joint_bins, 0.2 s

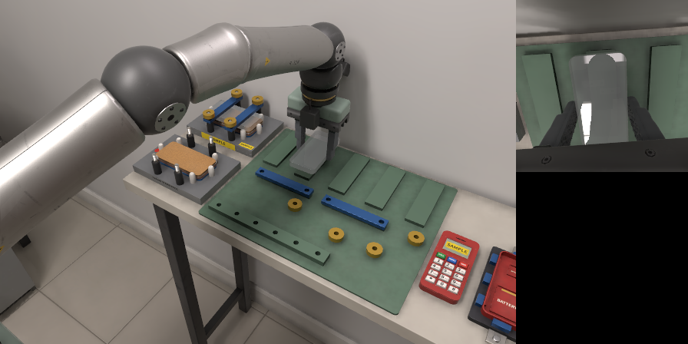R joints 23 63 23 48 -22 72 -6, 726 -164 891, 0 0 -100, 3 -100 0, 57. Torso joints 499. Base. Camera 98 -479 1439, 60 45 -66, 57 -82 -4

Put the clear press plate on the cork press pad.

132 105 137 163 125 120 102 110 128 128 128 128
